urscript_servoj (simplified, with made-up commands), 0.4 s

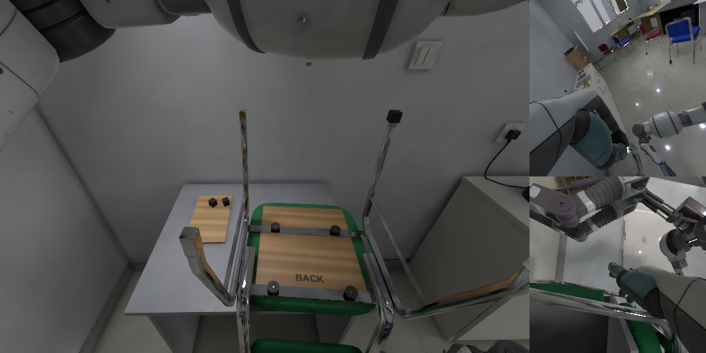R joints 10 22 23 98 111 -100 -153, 441 -319 696, 62 69 -37, -61 72 33, 0, tips 83 118 98, 33 101 130, 7 105 137. L joints 142 6 -83 114 103 -54 23, 375 -317 1217, 0 0 -100, 1 100 0, 7, tips 22 -39 152, 24 -78 154, 9 -56 79. Torso joints 429. Base. Head 0 35. Camera 227 0 1398, 81 0 -58, 0 -100 0
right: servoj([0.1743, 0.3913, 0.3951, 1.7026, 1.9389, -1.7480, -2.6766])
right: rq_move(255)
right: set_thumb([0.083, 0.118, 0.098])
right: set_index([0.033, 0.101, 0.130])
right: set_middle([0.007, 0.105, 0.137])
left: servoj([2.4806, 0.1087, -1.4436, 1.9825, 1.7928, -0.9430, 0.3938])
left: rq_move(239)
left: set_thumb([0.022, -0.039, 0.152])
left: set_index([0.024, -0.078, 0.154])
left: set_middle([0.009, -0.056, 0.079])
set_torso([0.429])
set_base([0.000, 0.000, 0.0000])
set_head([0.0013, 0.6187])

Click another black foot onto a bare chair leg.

right: set_thumb([0.084, 0.118, 0.099])
left: servoj([2.4711, 0.1071, -1.4584, 1.9934, 1.7717, -0.9306, 0.4049])
left: rq_move(255)
left: set_thumb([0.026, -0.065, 0.143])
left: set_index([0.027, -0.054, 0.145])
